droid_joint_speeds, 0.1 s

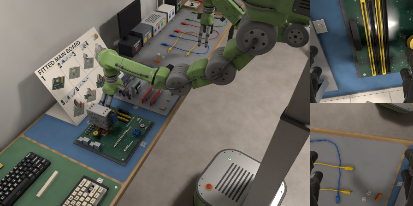R joints 5 -19 79 56 113 156 -3, 481 -236 158, 0 0 -100, -34 94 0, 126, tips 18 -74 147, 18 74 147, -18 74 147, -18 -74 147. L joints 19 29 15 58 135 127 26, 585 367 50, 0 0 -100, 1 100 0, 126, tips 19 74 147, 18 -74 147, -18 -74 146, -18 74 147. Torso joints 742. Base. Camera -145 958 930, 46 -56 -69, -78 -63 -2

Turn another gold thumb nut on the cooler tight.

[-0.01, -0.07, 0.05, 0.04, -0.02, 0.01, -0.01, 0.00, 0.000, 0.000, 0.000, 0.000, 0.000, 0.000, 0.000, 0.000, 0.000, 0.000, 0.000, 0.000, 0.04, -0.55, 0.33, 0.46, -0.25, 0.39, -0.30, 0.00, 0.000, 0.000, 0.000, 0.000, 0.000, 0.000, 0.000, 0.000, 0.000, 0.000, 0.000, 0.000, 0.000, 0.005, 0.000, -0.01]
